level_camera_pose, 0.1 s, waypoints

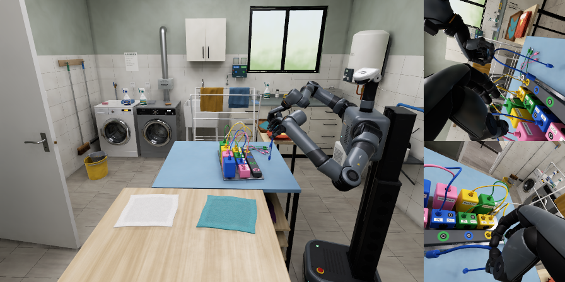R 396 440 1519, 0 100 -1, -82 0 57, 0, tips 18 37 108, 24 51 109, 6 45 63, -14 43 56. L 341 432 1316, -55 75 36, -25 26 -93, 39, tips 17 -19 124, 26 -75 125, 6 -75 124, -15 -75 121. Base. Camera 736, 0 34 94, 100 0 0
R599610630500600499418500557000t500500500i500500500m500500500r500500500 L585608579445575536475526407039t500500500i500500500m500500500r500500500 B500500500

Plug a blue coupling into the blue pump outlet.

R600601626499600499418500557000t502516491i499485489 L592618592442576531483526405043t500502500i500499500m500498500r500498500
